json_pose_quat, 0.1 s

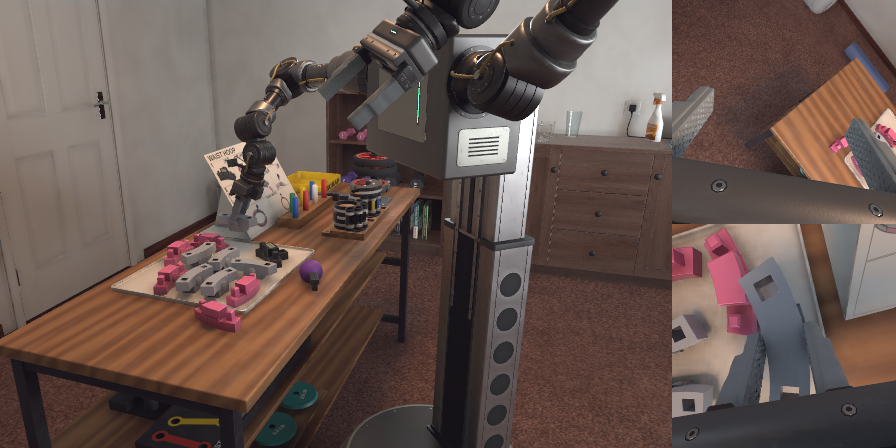R 390 -525 107, 29 -27 -92, -69 -72 -1, 33. L 418 376 522, 73 -16 -66, -3 -98 21, 110. Base. Camera 698 1062 597, -35 -88 -31, -93 37 0
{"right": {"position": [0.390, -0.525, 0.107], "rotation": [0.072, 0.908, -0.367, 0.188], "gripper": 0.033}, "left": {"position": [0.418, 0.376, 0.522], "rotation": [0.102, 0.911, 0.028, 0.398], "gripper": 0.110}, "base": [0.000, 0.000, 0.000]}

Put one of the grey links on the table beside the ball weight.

{"right": {"position": [0.386, -0.469, 0.110], "rotation": [0.084, 0.889, -0.413, 0.180], "gripper": 0.001}, "left": {"position": [0.420, 0.376, 0.522], "rotation": [0.102, 0.911, 0.028, 0.397]}}
